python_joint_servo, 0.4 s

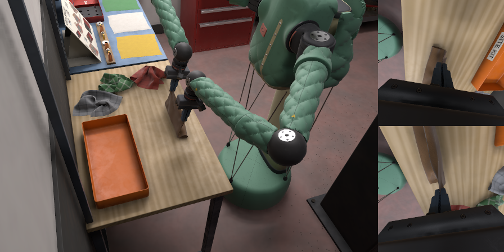R joints 96 34 -112 127 -110 74 7, 601 -39 964, 21 0 -98, 98 0 21, 2. L joints 85 53 -100 131 66 -79 -9, 608 175 963, 21 0 -98, 98 0 21, 2. Torso joints 739. Base. Camera 967 1176 2011, -25 -65 -72, -95 31 5
right.servo_j([1.681, 0.594, -1.946, 2.220, -1.918, 1.286, 0.119])
right.gripper.move(0.002)
left.servo_j([1.492, 0.919, -1.749, 2.282, 1.156, -1.383, -0.156])
left.gripper.move(0.002)
torso.move(0.739)
base.move(0.000, 0.000, 0.000)

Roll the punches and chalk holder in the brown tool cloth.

right.servo_j([1.685, 0.595, -1.943, 2.223, -1.914, 1.290, 0.119])
right.gripper.move(0.000)
left.servo_j([1.495, 0.921, -1.745, 2.285, 1.161, -1.387, -0.156])
